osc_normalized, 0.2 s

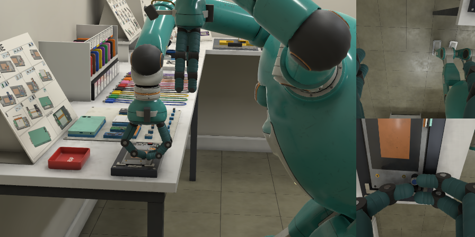R 428 160 793, -1 0 -100, -99 -13 1, 1, tips 0 -11 130, 12 9 131, -12 5 130. L 321 382 1038, 0 0 -100, 0 -100 0, 126, tips 0 75 145, 12 -74 147, -12 -74 147. Base. Camera 250 1468 1251, 8 -96 -26, -100 -9 2

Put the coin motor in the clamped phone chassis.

[0.001, 0.000, -0.020, 0.000, 0.000, 0.000, 1.00, 0.000, 0.000, 0.000, 0.000, 0.000, 0.000, 0.000, 0.000, 0.000, 0.000, 0.000, 0.000, 0.000, 0.000, 0.000, -1.00, 0.000, 0.000, 0.000, 0.000, 0.000, 0.000, 0.000, 0.000, 0.000, 0.000, 0.000, 0.000]
